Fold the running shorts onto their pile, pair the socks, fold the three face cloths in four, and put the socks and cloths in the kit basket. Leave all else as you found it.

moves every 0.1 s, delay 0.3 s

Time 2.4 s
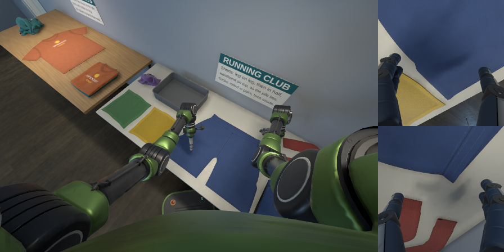C561 R624717343500600500489500599126t500425646i512574647m488574647e576642289 L500717348500600500510500401126t500575645i512426647m488426647e464636290

R492499503507502495500t500502500 L496499497503498499500t500498500
R487499506512504492500t500507503i500495502m500495502 L492500496504497499500t500493503i500505502m500505502
R483498509515507491500t500503500i500497500m500497500 L490499496504496498500t500497500i500503500m500503500
R479499512518509491500t500506502i500495502m500495502 L489499495504495498500t500493502i500505502m500505502
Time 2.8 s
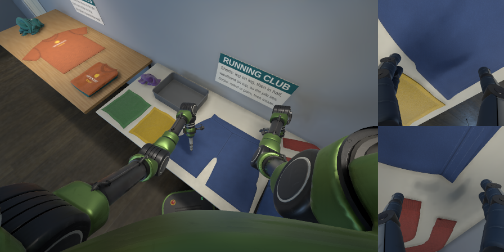C561 R623717343500600501490499599126t500425646i512573647m488573647e575642289 L500717348500600500511500401126t500575645i512426647m488426647e463636289

R477500514518510492500t500516503i500488503m500488503 L488500495503494499500t500484503i500512503m500512503
R476500516518511494500t500502499i500498499m500498499 L488500495503493499500t500498499i500503499m500503499
R476500517517512495500 L487500495502493499500i500500498m500500498
R475500517517513497500t500495496i500503497m500503497 L487500494502493499500t500504497i500498498m500498498
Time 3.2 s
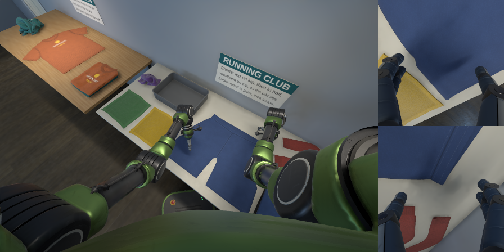C561 R618717347513597519498481598120t500432647i512568648m488568648e568647281 L497716347502600505516505401120t500568647i512431648m488431648e460640284

R474500517517514498500t500500498i500499498m500499498 L486500495501493500500t500499499i500501499m500501499
R473499518516515500500t500503499i500497499m500497499 L486500495501493500500t500497499i500503499m500503499
R473499518515516501500t500505500i500495500m500495500 L486499495501492500500t500496499i500503499m500503499
R473499519514516503500t500503501i500498501m500498501 L486500494501492499500t500496500i500504500m500504500
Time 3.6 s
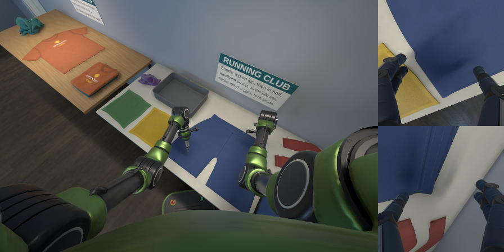C561 R609717354523590536510461591114t500434646i512566647m488566647e562651273 L492717345502600508525507403114t500565646i512435647m488435647e456644279

R473501519514517504500t500511502i500491502m500491502 L486500495500492499500t500495501i500504501m500504501
R474500519513517505500t500503500i500497500m500497500 L486500495500493500500t500482502i500514502m500514502
R474500518512517506500t500503499i500497499m500497499 L487499495500493500500t500496500i500504500m500504500
R475499518511517507500t500501499i500498499m500498499 L486500495500493500500t500499499i500502499m500502499
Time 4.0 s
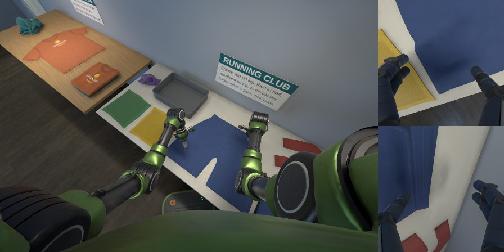C561 R600717362530583547528445579106t500439646i512561647m488561647e558652269 L488717344502600509534508406104t500561646i512439647m488439647e453646275

R475499518510518508500t500503499i500497499m500497499 L486500495499492500500t500500499i500500499m500500499
R476499518509518509500t500504500i500495500m500495500 L487500495499492500500t500486499i500510500m500510500
R476500518508518510500t500504500 L487500495499493500500t500497500i500504500m500504500
R477500518507518510500t500517500i500487501m500487501 L488500495500493500500t500500499i500501500m500501500
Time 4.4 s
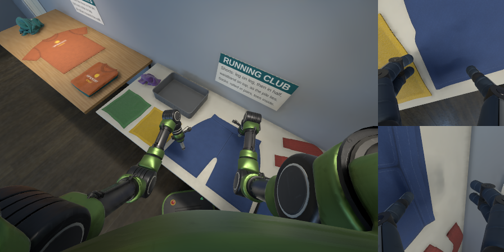C561 R591717369536578551548438562095t500444646i512556647m488556647e556652269 L483717343501600509542508410091t500554646i512445647m488445647e451648272

R477499517506518511500t500505500i500495500m500495500 L488499496500493500500t500503500i500502500m500502500
R478499517505518511500t500502500i500498500m500498500 L488500495499493500500
R478499516505518511500t500498500i500498500m500498500 L488500495499493500500t500497500
R479498516504518512500i500498500m500498500 L489500495499494500500t500497500
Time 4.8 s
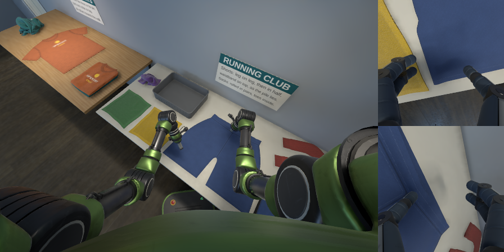C561 R583717376538578550567439542076t500455646i512548647m488548647e556652271 L479717341501600508551507414081t500548646i512450647m488450647e449649269

R479498516503517512500t500503500i500496500m500496500 L489499496499494500500t500487499i500508499m500508499
R480499516502517513500t500505500i500498500m500498500 L489499496499494499500t500497500i500504500m500504500
R480499516502517513500t500513498i500491499m500491499 L489500496499493500500t500498500i500504500m500504500
R480499515501518513500t500502500i500499500m500499500 L489500496499493500500i500502500m500502500
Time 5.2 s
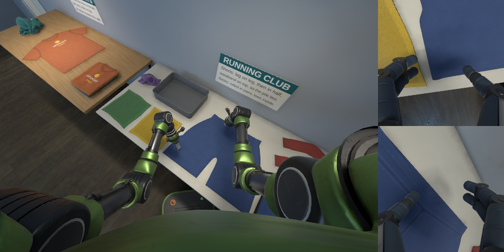C561 R576717382538580546583448522075t500454646i512545647m488545647e555651275 L475717340500600507557506418076t500546646i512453647m488453647e447650267

R481498515501518513500t500511499i500490499m500490499 L490500496499494500500t500498500i500504500m500504500
R482499515499517513500t500498501i500499500m500499500 L490500496499494500500t500494499
R482499515499517513500t500500501i500497500m500497500 L490500496499494500500t500497500i500503500m500503500
R482498514498517513500t500497500 L490500496499494500500t500494499i500505499m500505499
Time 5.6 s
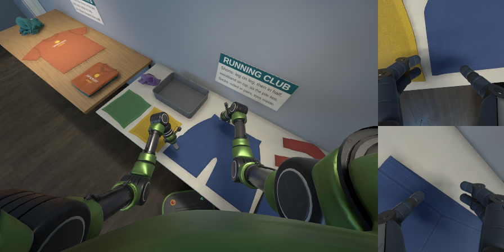C561 R569718388535585539592462502062t500462645i512540647m488540647e555649281 L471717339500600505564504423066t500542646i512458647m488458647e446650265

R483498514497517513500t500501500 L491500496499494500500t500488498i500511498m500511498
R484498514497517514500t500505499i500497500m500497500 L491499496499494500500t500498500i500502500m500502500
R484499513496517514500t500503500i500497500m500497500 L491499497499494499500t500493500i500506500m500506500
R484499513495516513500t500506499i500495499m500495499 L491499497499494499500t500504501i500499501m500499501
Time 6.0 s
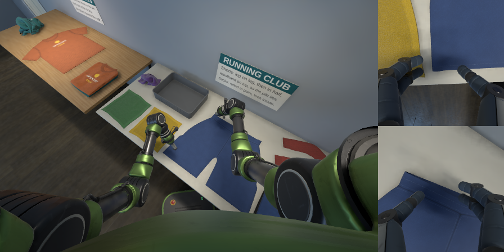C561 R562718393528591530596477482058t500462646i512537646m488537646e555646288 L467717338500600504570503428056t500536645i512463646m488463646e444651263

R484498514494516513500t500512498i500490499m500490499 L491500497498495500500t500501501
R484498513493516513500t500503500i500498500m500498500 L491500496498495500500t500503501i500500501m500500501
R485498512492516512500t500507499i500494500m500494500 L491500496499495500500t500500501
R487499510492514511500t500495502i500502501m500502501 L493500497499495500500t500496499i500503499m500503499
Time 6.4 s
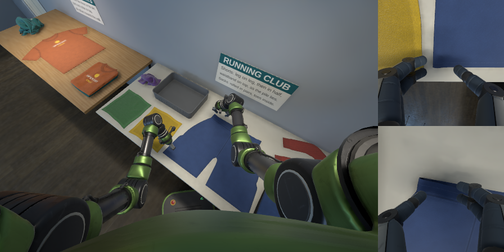C561 R556718398517596520592491463049t500468645i512533646m488533646e555643295 L464717337500600502575502434046t500531645i512468646m488468646e443651262

R489499509492512509500t500496501i500501501m500501501 L494500497499496500500t500499500i500501500m500501500
R492499507492509507500 L495499497499497500500i500501500m500501500
R495498505493506505500
L498499498500499500500
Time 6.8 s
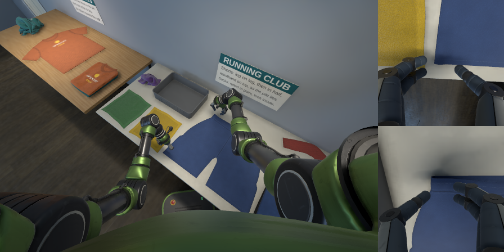C561 R551718403506600508584500446040t500472645i512529646m488529646e556637305 L461718336500600501579500438045t500531645i512469646m488469646e443651260

hold
hold
R499499498500500500500
hold
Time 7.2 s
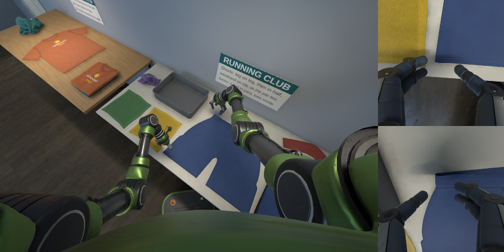C561 R549718404500600501580500440045t500469645i512531647m488531647e556630313 L460718335500600500580500440045t500532646i512469647m488469647e442652260

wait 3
R500498498
R500497497
hold
hold
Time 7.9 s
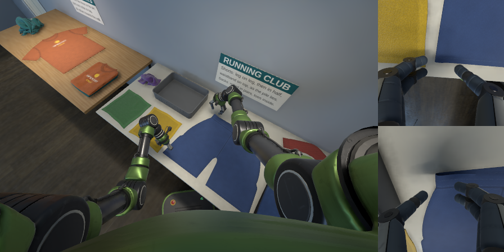C561 R549718405500600500580500440045t500469645i512531647m488531647e556630313 L460718335500600500580500440045t500532646i512469647m488469647e442652260

hold
hold
R499501499 L499502499
R499508498e500506503 L500508499e500509502
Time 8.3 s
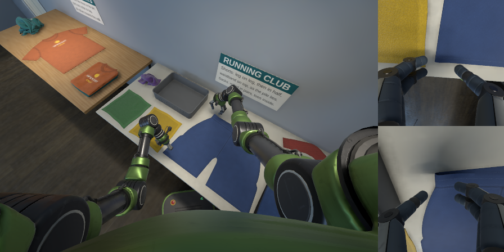C561 R549717404500600500580500440045t500469645i512531647m488531647e556631312 L460717336500600500580500440045t500532646i512469647m488469647e442652260

R499517498e500515503 L500517499e500517502
R500525498e500521504 L500525498e500524502
R500528499e500520506 L500528499e500525502
R500526499e500521505 L499527499e500525502
R500520499e500525500 L499520499e500525502
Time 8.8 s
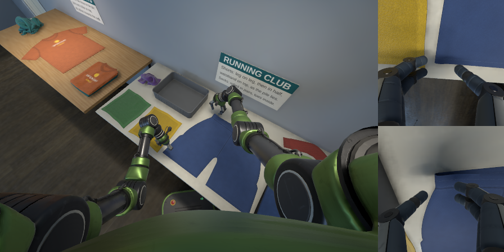C561 R549718404500600500580500440045t500469645i512531647m488531647e556632313 L460718336500600500580500440045t500532646i512469647m488469647e442653260

Re500519499 L500511499e500517501
hold
hold
hold
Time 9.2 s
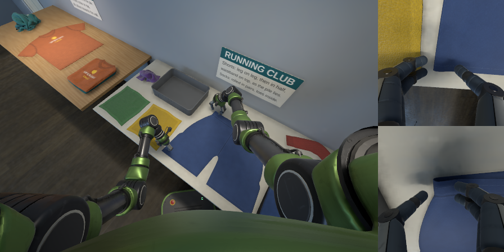C561 R549719404500600500580500440045t500469645i512531647m488531647e556630313 L460719335500600500580500440045t500532646i512469647m488469647e442652260

hold
hold
R500502497 L500502499
R500504496 L501504498
